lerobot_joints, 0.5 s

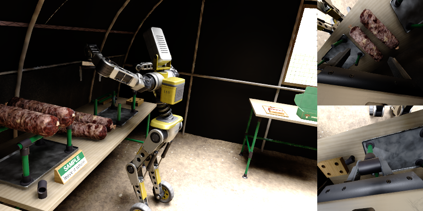R joints 106 52 -104 118 -82 84 -129, 384 -195 222, 0 0 -100, -24 97 0, 48. L joints 145 65 -122 101 115 -105 -7, 381 349 387, 0 0 -100, 64 77 0, 110. Torso joints 410. Base. Camera -734 1470 732, 44 -85 -30, -87 -49 11
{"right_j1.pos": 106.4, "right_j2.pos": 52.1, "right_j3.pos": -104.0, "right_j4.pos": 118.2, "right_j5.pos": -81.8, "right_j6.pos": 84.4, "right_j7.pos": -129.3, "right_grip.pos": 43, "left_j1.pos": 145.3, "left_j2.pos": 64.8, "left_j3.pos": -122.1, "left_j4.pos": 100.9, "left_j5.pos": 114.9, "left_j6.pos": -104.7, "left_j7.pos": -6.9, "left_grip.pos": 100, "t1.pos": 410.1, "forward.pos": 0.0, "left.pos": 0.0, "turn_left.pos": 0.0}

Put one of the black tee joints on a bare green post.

{"right_j1.pos": 103.0, "right_j2.pos": 52.0, "right_j3.pos": -105.6, "right_j4.pos": 118.5, "right_j5.pos": -85.7, "right_j6.pos": 81.5, "right_j7.pos": -128.7, "right_grip.pos": 35, "left_j1.pos": 145.3, "left_j2.pos": 64.8, "left_j3.pos": -122.1, "left_j4.pos": 101.0, "left_j5.pos": 114.9, "left_j6.pos": -104.7, "left_j7.pos": -6.9, "left_grip.pos": 100, "t1.pos": 410.1, "forward.pos": -0.1, "left.pos": 0.0, "turn_left.pos": 0.0}
